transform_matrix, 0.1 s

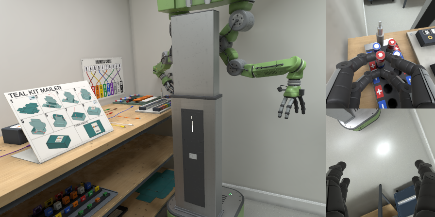R 40 -478 37, 0 0 -100, 89 -46 0, 126, tips 18 -74 147, 18 74 147, -18 74 147, -18 -74 147. L 370 424 75, -7 -70 -71, -99 12 -2, 11, tips 19 13 145, 18 -14 145, -18 -5 145, -18 4 145. Base. Camera -1335 -569 370, 82 54 -22, 54 -84 -5
right matrix: 0.464 0.886 -0.002 0.040 0.886 -0.464 0.001 -0.478 0.000 -0.002 -1.000 0.037; gripper: 0.126; thumb: 0.018 -0.074 0.147; index: 0.018 0.074 0.147; middle: -0.018 0.074 0.147; ring: -0.018 -0.074 0.147
left matrix: -0.097 -0.993 -0.066 0.370 -0.708 0.115 -0.697 0.424 0.699 -0.021 -0.714 0.075; gripper: 0.011; thumb: 0.019 0.013 0.145; index: 0.018 -0.014 0.145; middle: -0.018 -0.005 0.145; ring: -0.018 0.004 0.145
base: 0.000 0.000 0.000

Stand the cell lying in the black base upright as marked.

left matrix: -0.090 -0.994 -0.062 0.370 -0.709 0.107 -0.697 0.424 0.699 -0.019 -0.714 0.065; gripper: 0.000; thumb: 0.019 -0.015 0.128; index: 0.018 0.026 0.118; middle: -0.018 0.033 0.115; ring: -0.018 -0.033 0.115
base: 0.000 0.000 0.001
